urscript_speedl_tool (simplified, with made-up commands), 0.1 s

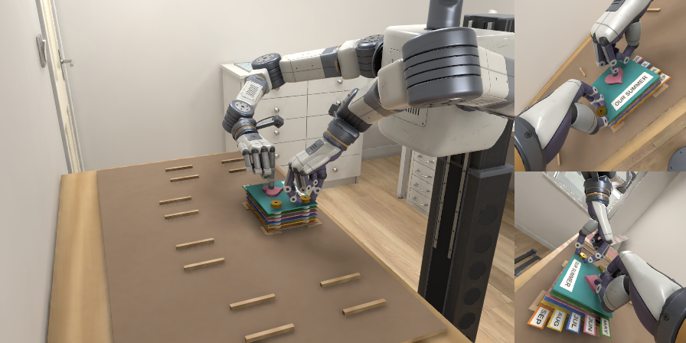R 22 442 977, 17 86 -48, 29 -51 -81, 0, tips 21 44 81, 17 50 125, 6 43 75, -10 40 66, -22 39 60. L 102 444 915, 0 100 0, 99 0 15, 18, tips 15 -31 124, 23 -64 125, 6 -64 125, -10 -41 56, -22 -41 52. Base. Camera 518, -1 39 92, 100 2 0

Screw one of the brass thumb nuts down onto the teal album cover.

right: speedl(in_tool([0.000, 0.000, 0.000, 0.00, 0.00, 0.00]), a=5)
right: rq_move(255)
right: set_thumb([0.000, 0.000, 0.000])
right: set_index([0.000, 0.000, 0.000])
right: set_middle([0.000, 0.000, 0.000])
right: set_ring([0.000, 0.000, 0.000])
right: set_little([0.000, 0.000, 0.000])
left: speedl(in_tool([-0.009, -0.003, 0.000, 0.01, -0.02, 1.94]), a=5)
left: rq_move(248)
left: set_thumb([0.000, 0.000, 0.000])
left: set_index([0.000, 0.000, 0.000])
left: set_middle([0.000, 0.000, 0.000])
left: set_ring([0.004, -0.019, -0.007])
left: set_little([0.000, 0.000, 0.000])
set_base([0.000, 0.000, 0.00])
